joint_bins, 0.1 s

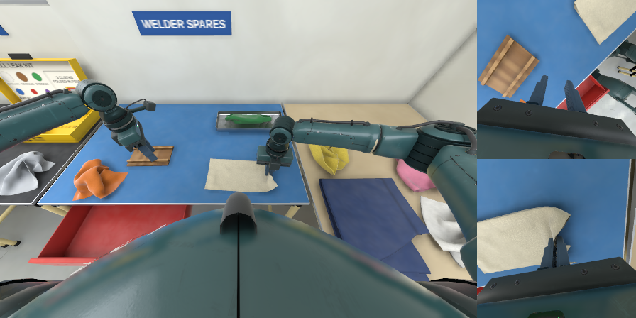R joints 73 34 -95 99 74 -76 72, 439 -114 836, 1 4 -100, -8 -100 -4, 3. L joints 74 64 -79 103 90 -82 -22, 447 288 936, 1 -18 -98, -87 -49 8, 34. Torso joints 415. Base. Head 0 52. Camera 105 0 1336, 62 0 -78, 0 -100 0

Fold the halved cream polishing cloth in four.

130 127 128 128 129 125 129 11 128 128 128 128 128 128 128 80 128 128 128 128 128 128
